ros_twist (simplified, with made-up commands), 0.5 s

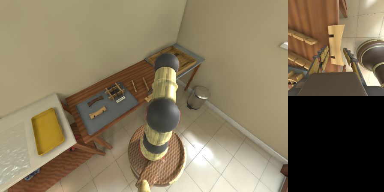R 306 -452 33, 27 -9 -96, -91 29 -29, 56. Base. Camera 14 125 963, 32 -47 -82, -83 -56 0

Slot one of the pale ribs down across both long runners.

twist: {linear: {x: -0.013, y: 0.032, z: -0.002}, angular: {x: -0.17, y: -0.54, z: 0.01}}
gripper: {position: 0.056}
cmd_vel: {linear: {x: 0.000, y: 0.000}, angular: {z: 0.000}}
